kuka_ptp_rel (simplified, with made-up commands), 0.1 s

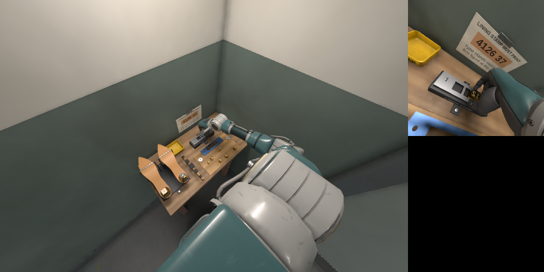R joints 0 48 -12 83 42 -38 9, 499 -403 857, 3 0 -100, 100 -4 3, 14, tips 15 27 124, 15 67 126, 7 44 68, -10 41 62, -21 40 56. Torso joints 871. Base. Head -42 55. Camera 106 -54 1582, 42 -38 -82, -67 -74 0

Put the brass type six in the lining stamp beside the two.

PTP_REL {A1 0.06, A2 0.39, A3 0.05, A4 0.57, A5 0.15, A6 -0.87, A7 0.33}
SET_middle({middle_x -0.1, middle_y 0.3, middle_z 1.2})
